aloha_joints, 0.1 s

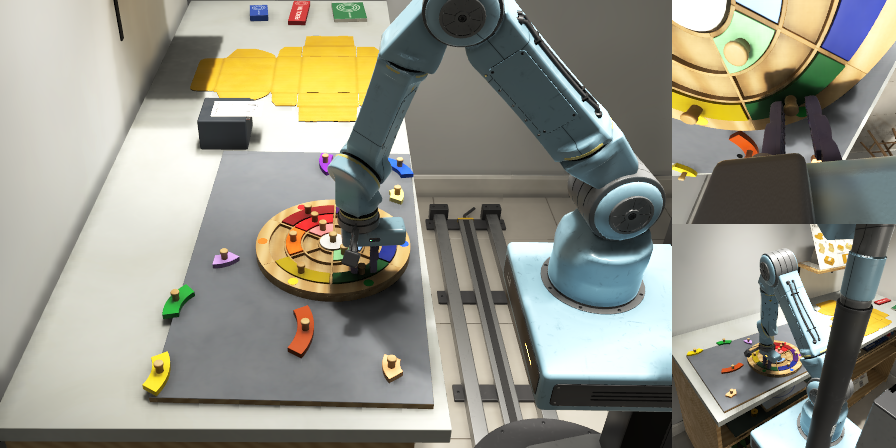R joints -7 36 -16 129 25 23 44, 451 -39 53, 0 1 -100, -100 -9 0, 21. Torso joints 520. Base. Camera 468 958 859, 2 -81 -58, -100 -2 0
[-0.123, 0.623, -0.283, 2.243, 0.438, 0.393, 0.761, 0.29, 0.520, 0.000, 0.000, 0.000]

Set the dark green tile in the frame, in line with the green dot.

[-0.128, 0.624, -0.288, 2.236, 0.433, 0.402, 0.763, 0.29, 0.520, 0.000, 0.000, 0.000]
